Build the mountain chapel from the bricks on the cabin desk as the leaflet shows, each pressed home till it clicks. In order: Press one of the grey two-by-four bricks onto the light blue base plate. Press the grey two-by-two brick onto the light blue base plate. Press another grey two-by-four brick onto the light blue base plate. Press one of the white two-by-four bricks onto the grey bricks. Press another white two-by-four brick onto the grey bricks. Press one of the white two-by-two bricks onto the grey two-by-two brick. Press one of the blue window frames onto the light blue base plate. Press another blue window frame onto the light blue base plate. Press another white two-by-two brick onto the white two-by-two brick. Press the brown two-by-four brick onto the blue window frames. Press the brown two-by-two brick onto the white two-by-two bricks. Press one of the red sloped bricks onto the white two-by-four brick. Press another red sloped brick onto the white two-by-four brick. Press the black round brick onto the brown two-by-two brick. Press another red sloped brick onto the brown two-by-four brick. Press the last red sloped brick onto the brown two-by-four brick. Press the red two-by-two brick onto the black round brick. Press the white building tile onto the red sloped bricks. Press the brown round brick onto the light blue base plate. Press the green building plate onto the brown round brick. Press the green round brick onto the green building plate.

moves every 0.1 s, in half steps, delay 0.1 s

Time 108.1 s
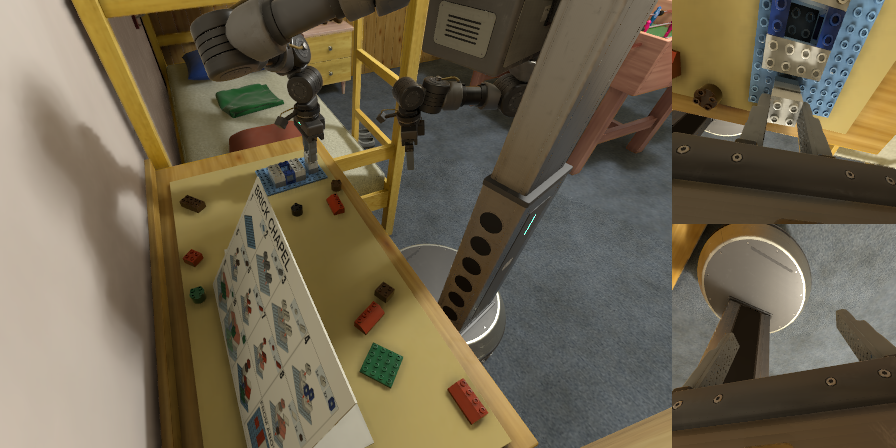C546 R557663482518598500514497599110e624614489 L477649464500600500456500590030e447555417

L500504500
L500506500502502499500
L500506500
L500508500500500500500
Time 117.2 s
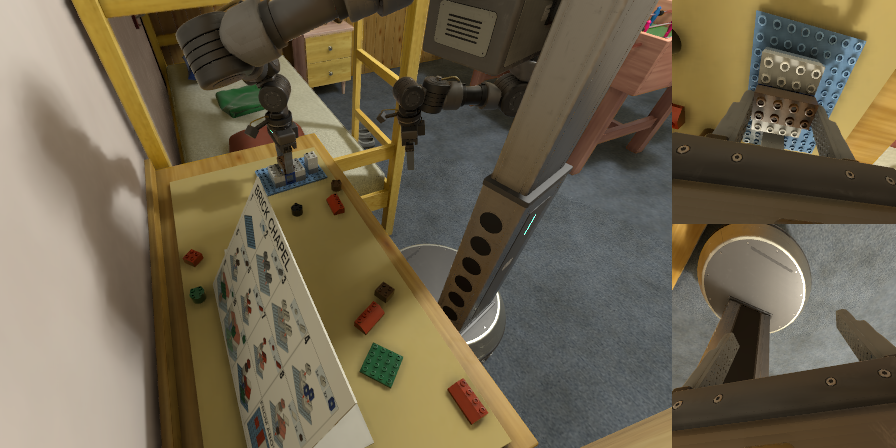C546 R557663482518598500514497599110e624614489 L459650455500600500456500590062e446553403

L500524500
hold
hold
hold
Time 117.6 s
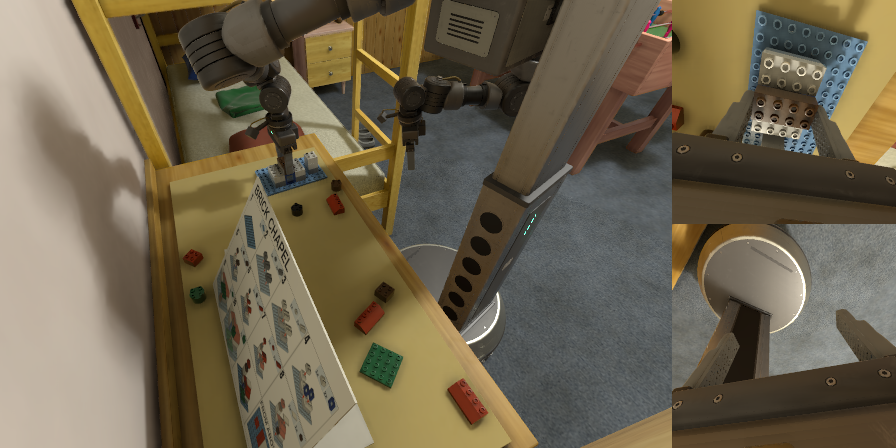C546 R557663482518598500514497599110e624613489 L459650455500600500456500590062e447553403

L500512500
L500504500500500500510
L500502500500500500508
L500500500
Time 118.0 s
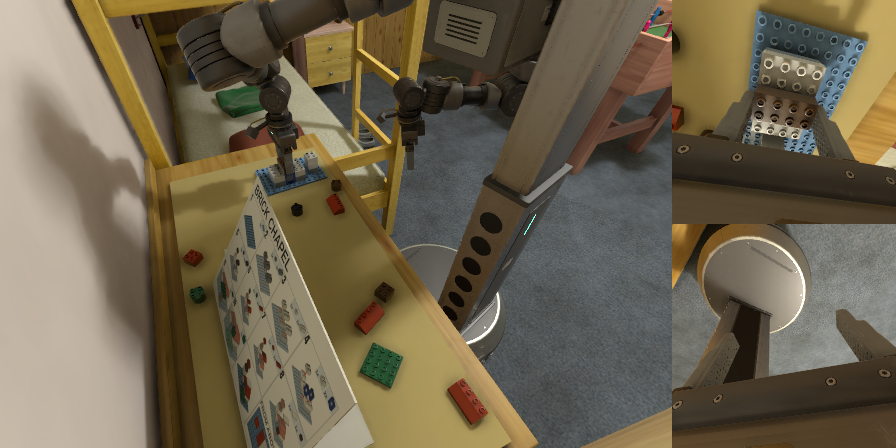C546 R557663482518598500514497599110e624614489 L459651455500600500456500590071e447553403

hold
L501494502
L500476500
L501456497500500500497
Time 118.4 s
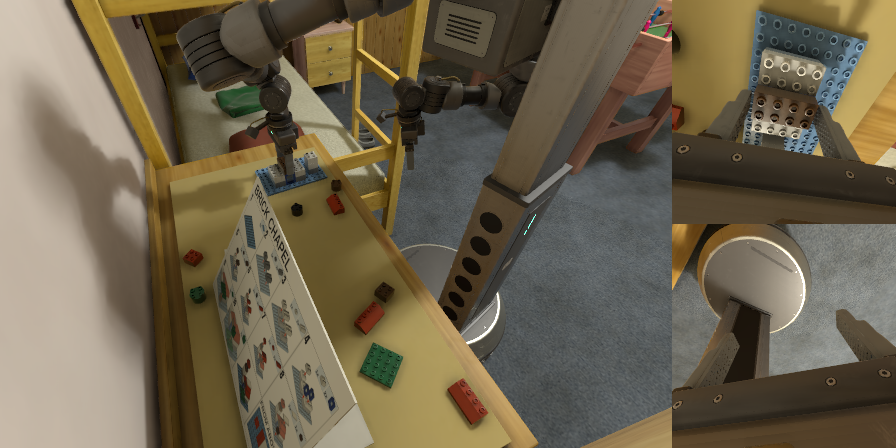C546 R557663482518598500514497599110e624614489 L459650455500600500456500590070e447553403

L512440479500496500500e490462478
L528438456499492498500
L543456432499490498500
L552478416500490500495
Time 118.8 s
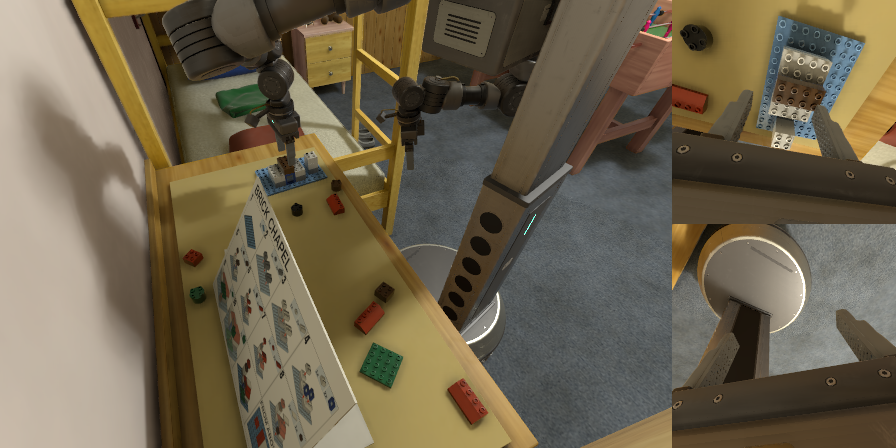C546 R557663482518598500514498599110e624614489 L464637447500600500452500588067e445545395

L556494408500490500500
L559500409500490500500
L559502409499492498500
L557500410499492498496
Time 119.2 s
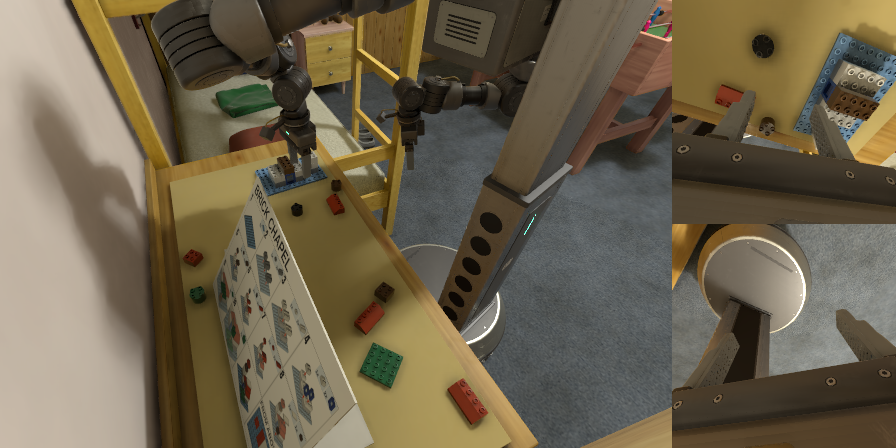C546 R557663482518598500514497599110e624614489 L476637428500600500446500584062e449543380

L556500408500490500500
L559502409500490500500
L557506410500492500500
L555510414502492499497
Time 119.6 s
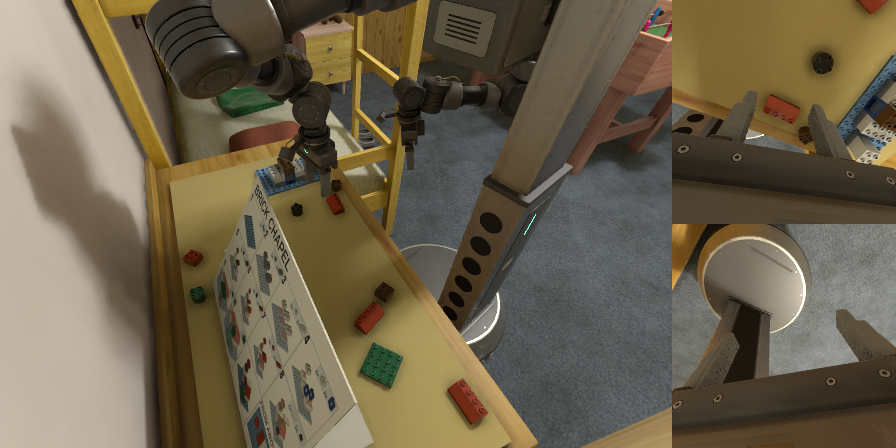C546 R557663482518598500514497599110e624614489 L488637409500600500441500580058e455537365

L553514418501490497500
L551516422500490500500
L547518427500492500500
L544518426500492500500
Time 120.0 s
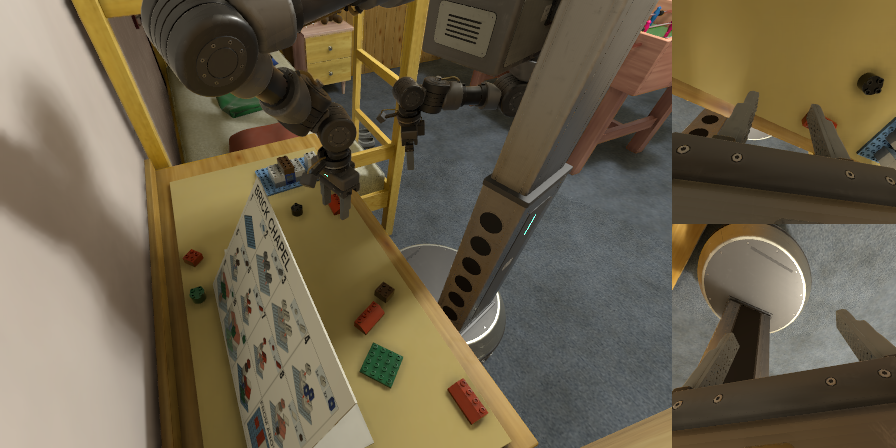C546 R557663482518598500514497599110e624614489 L499641393500600499436501576055e460531355

L542520427502492499500
L546522425503492501497
L547524424501492502500
L548524421501492502496
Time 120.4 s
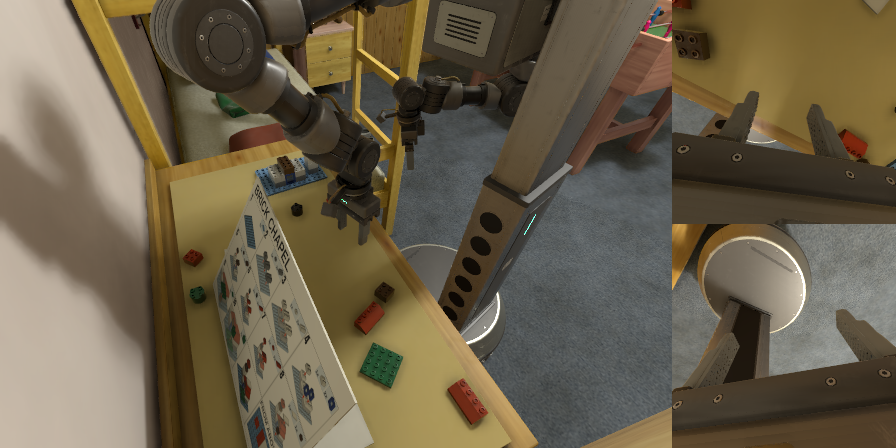C546 R557663482518598500514497599110e624614489 L508645377500600500431501573052e463533352

L550526417500490500500e517552496
L550526417501490502500
L547524427501492502500
L542520435500492500500e532540483
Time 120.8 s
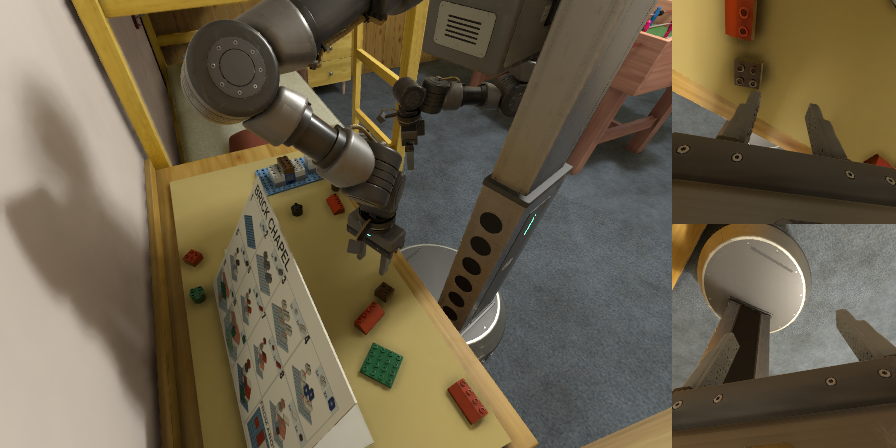C546 R557663482518598500514497599110e624614489 L519650360500600500427500568051e467544350

L528520456e524530489
L515518475
L506512491500498500500
hold
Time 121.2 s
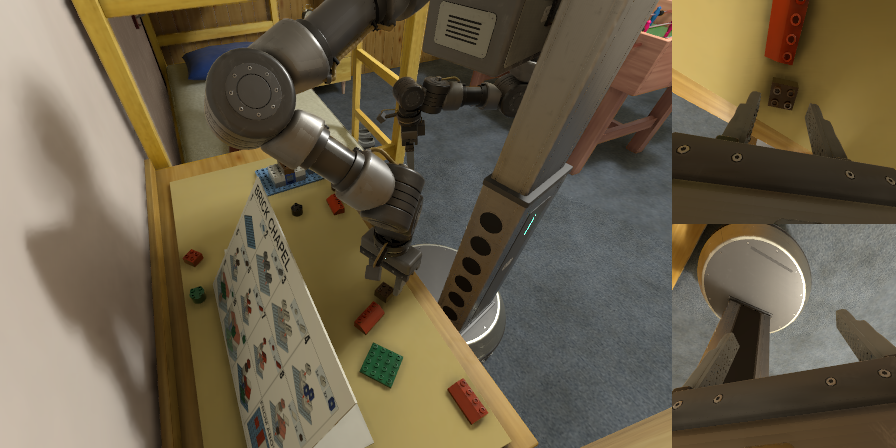C546 R557663482518598500514497599110e624614488 L523654353500600500425500566051e471549349

hold
hold
L500518500
L498536501
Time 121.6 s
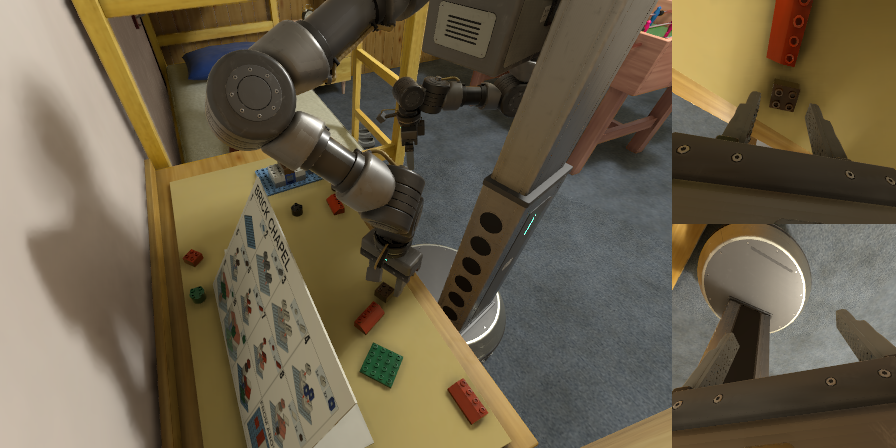C546 R557663482518598500514497599110e624614489 L523655353500600500425500566051e471549349

L498538501
L498528501
L501516502
L500506500498500501500
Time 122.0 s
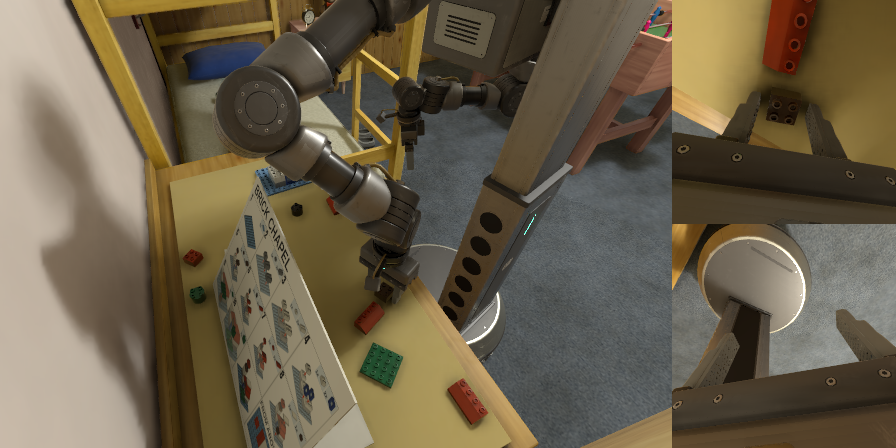C546 R557663482518598500514497599110e624614489 L523661353501600500425500566051e472554350

L502500499
L502498499500500500460
L500498500500500500460
L500500500500500500460
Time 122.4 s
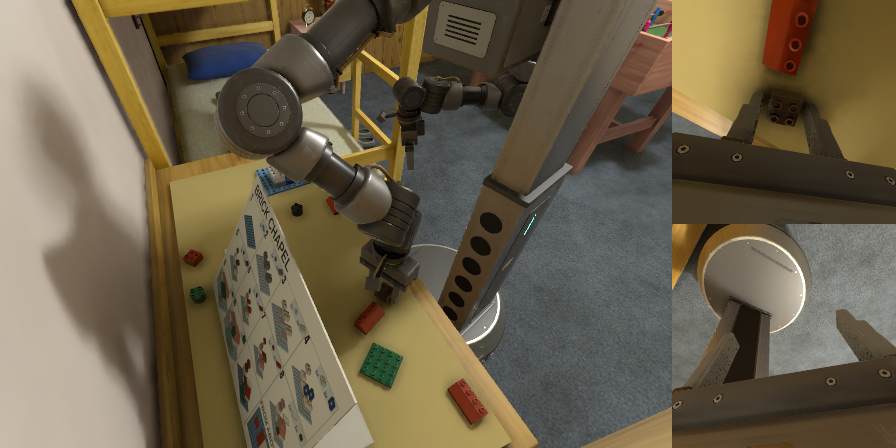C546 R557663482518598500514497599110e624614489 L523661353500600500425500566032e472554350

L501500502500500500468
L501498502
L497484509500502500500
L490468524
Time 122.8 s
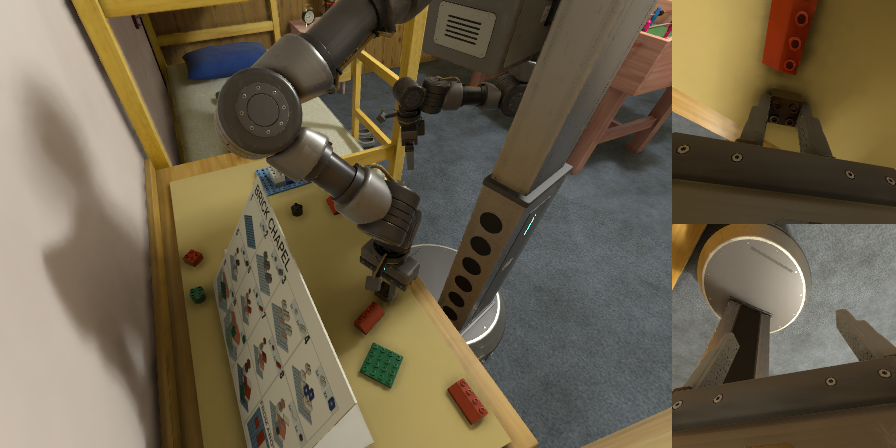C546 R557663482518598500514497599110e624614489 L523660354500600500425500566030e472553350

L477464552500506500500
L468466580500508500500
L462470594500510500500
L460468598500510500500
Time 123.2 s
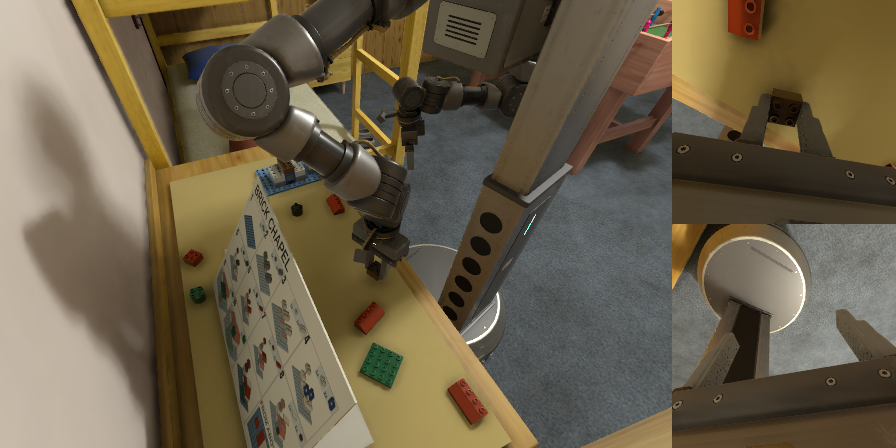C546 R557663482518598500514497599110e624614489 L518654365500600499428500569030e468547351

L462470594500510500500
L465472590502510499500
L467474583502508499500
L469476579500508500500
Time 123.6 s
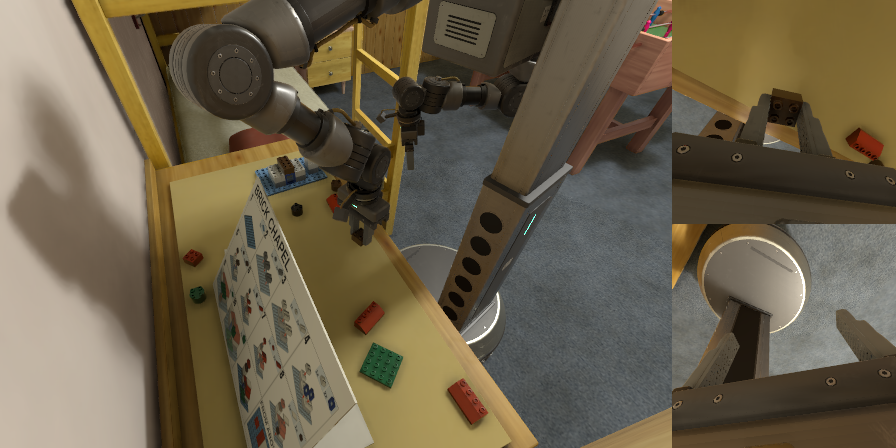C546 R557663482518598500514497599110e624614489 L509647387500600500434500575030e462539355

L472478572500508500500
L471480571500508500500
L473482567499508498500
L471486568497508499500e462532575
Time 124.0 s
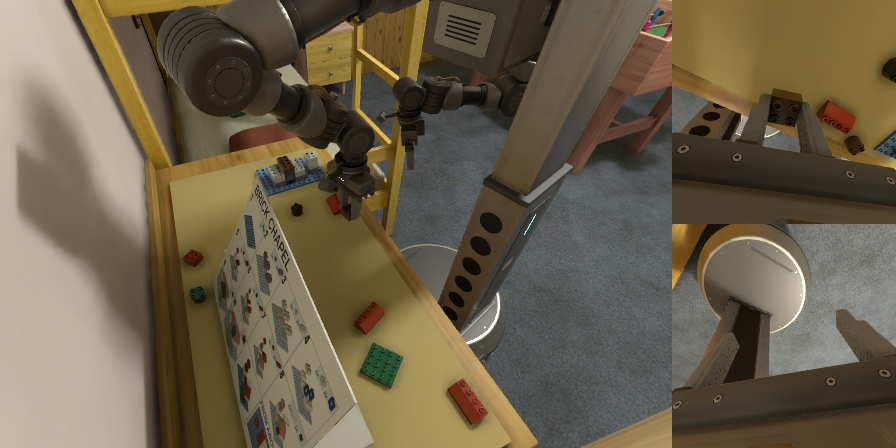C546 R557663482518598500514497599110e624614489 L503643402500600501438499578030e457542362

L468488573497508499500e458534592
L465490580498508501500e461530602
L463494588498510501500
L461496595498510501500
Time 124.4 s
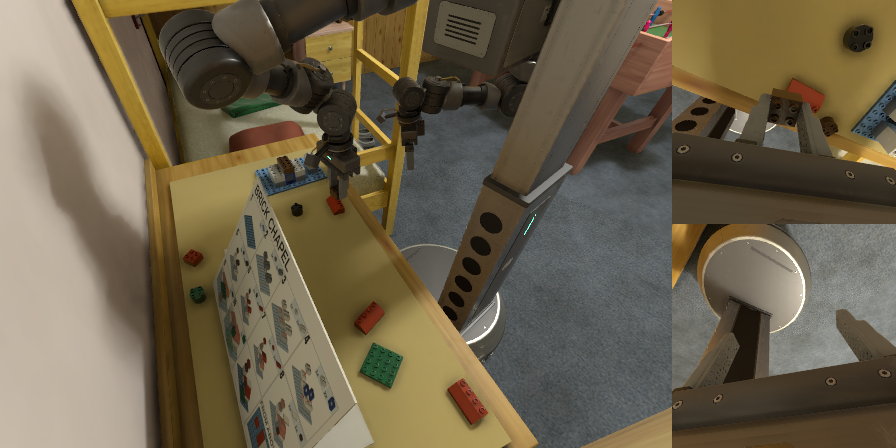C546 R557663482518598500514497599110e624614489 L496641419500600501443499582030e449547381

L460500598497510499500
L460500598498510501500
L461500599500510500500
L461500599500510500500
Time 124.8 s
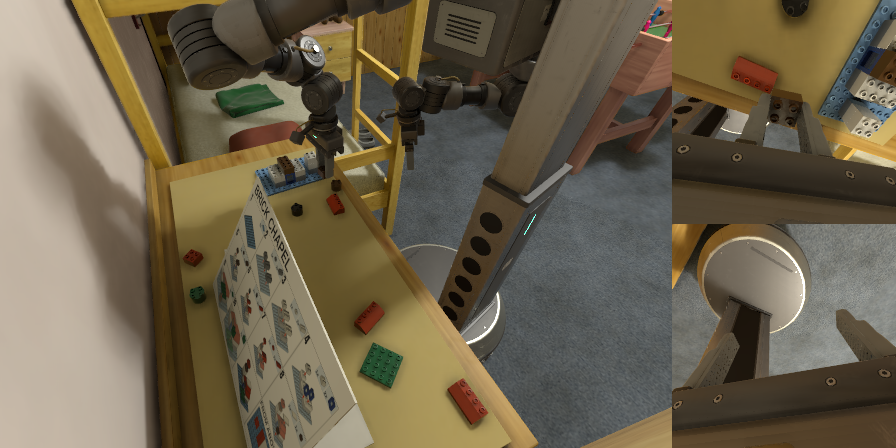C546 R557663482518598500514497599110e624614489 L487640439500600500449500586030e445549400

L460500598500510500500e492494576
L460500598500510500500
L465500587500510500500
L473502567501508502500
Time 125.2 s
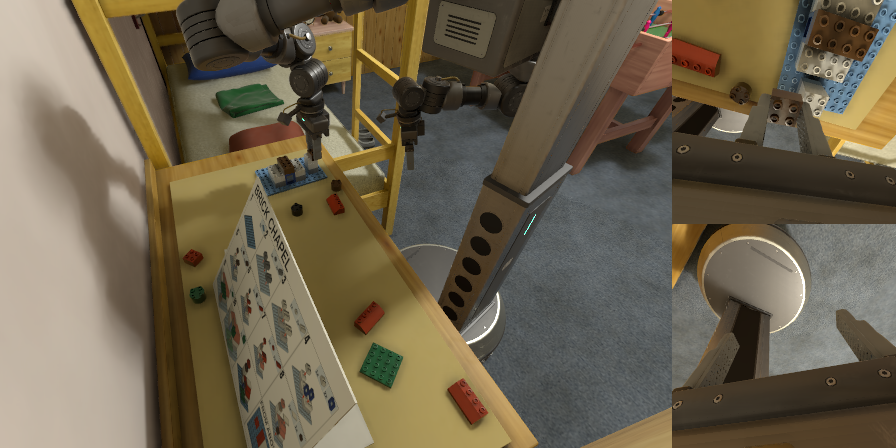C546 R557663482518598500514497599110e624614489 L479641459500600499455501589030e444548415

L484508540
L495512513
L500514500
L501510497
